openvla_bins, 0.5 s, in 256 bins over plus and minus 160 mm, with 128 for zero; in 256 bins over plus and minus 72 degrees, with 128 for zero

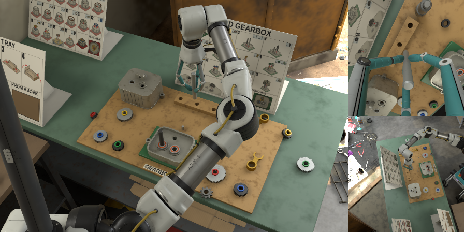R 71 -102 1404, 7 64 77, -45 70 -55, 9, tips 0 -10 198, 10 6 199, -9 5 200. Base. Camera 1157, -7 -64 -77

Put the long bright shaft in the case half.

98 190 80 128 128 128 21 128 129 128 127 128 128 129 127 128 128 128 128
